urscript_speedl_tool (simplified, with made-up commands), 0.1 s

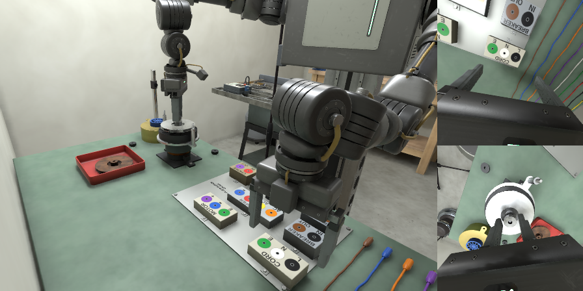R -123 243 788, 0 100 -1, -7 -1 -100, 34. L 118 293 318, 0 100 0, 74 0 -67, 110. Base. Camera 1253, 1 40 92, 100 -3 0

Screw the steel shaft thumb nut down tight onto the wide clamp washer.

right: speedl(in_tool([0.000, 0.000, 0.000, 0.00, 0.00, 0.00]), a=5)
right: rq_move(255)
left: speedl(in_tool([0.000, 0.000, 0.000, 0.00, 0.00, 0.00]), a=5)
left: rq_move(0)
set_base([0.000, 0.000, 0.00])
